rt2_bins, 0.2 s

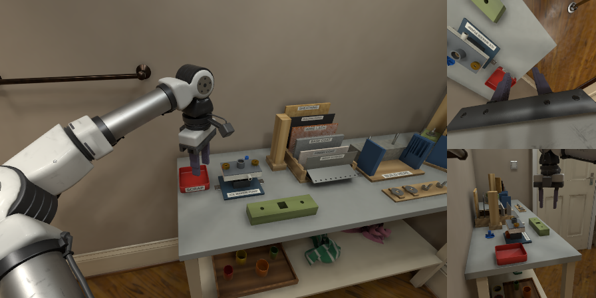R 679 -188 1002, 0 0 -100, -66 75 0, 44. Camera 250 -40 1341, 75 -38 -54, -45 -89 0

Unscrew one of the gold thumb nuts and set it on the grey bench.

0 147 100 119 129 129 43 152
